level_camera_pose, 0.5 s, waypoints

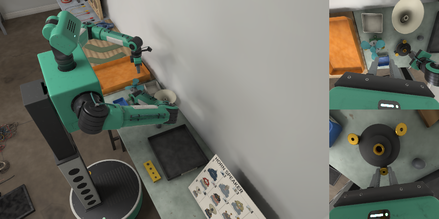R -168 1311 1098, 0 100 0, 100 0 -3, 23. L -180 1062 1315, 0 100 1, 22 1 -98, 31. Base. Camera 2183, 0 75 67, 100 0 0
R458828525500600500600500497023 L455765579500600501522501402031 B500500500

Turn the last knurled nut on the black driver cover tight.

R457828525500600501597501477000 L455765579500600500522500402031
